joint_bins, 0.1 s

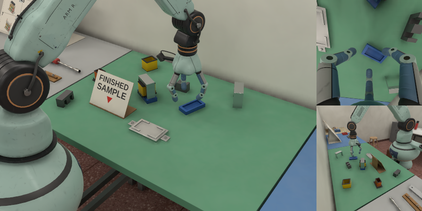R joints 6 34 100 2 38 1, 490 -56 69, -1 1 -100, 99 -16 -1, 70, tips 0 -43 147, 37 21 147, -37 21 147. Torso joints 273. Base. Camera -324 -771 757, 57 60 -56, 71 -70 -2

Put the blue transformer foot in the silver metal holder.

128 131 126 127 127 130 126 128 128 128 128 128 128 128 128 128 128 128 128 128
